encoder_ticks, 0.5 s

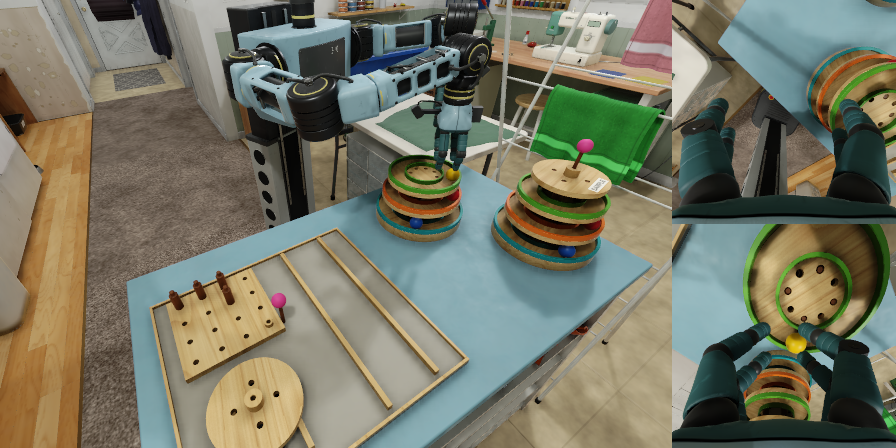R joints 88 19 -76 80 84 -102 -59, 520 -57 194, 2 0 -100, -47 88 -1, 28, tips 19 -21 131, 19 23 131, -19 23 131, -19 -23 131. L joints 95 43 -79 111 -82 102 3, 426 138 223, 0 0 -100, 41 -91 0, 112, tips 19 66 131, 19 -66 131, -19 -66 131, -19 66 131. Torso joints 666. Base. Camera 728 -740 555, -48 61 -63, 80 60 -3
3047,2267,1184,2956,3006,888,1378,28,19,-21,131,19,23,131,-19,23,131,-19,-23,131,3126,2538,1149,3306,1118,3208,2080,112,19,66,131,19,-66,131,-19,-66,131,-19,66,131,666,0,0,2048

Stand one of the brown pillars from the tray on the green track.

3014,2605,1215,3303,3015,883,1569,27,19,-21,131,19,22,131,-19,21,131,-19,-22,131,3128,2537,1149,3305,1119,3210,2080,112,19,66,131,19,-66,131,-19,-66,131,-19,66,131,665,0,0,2048
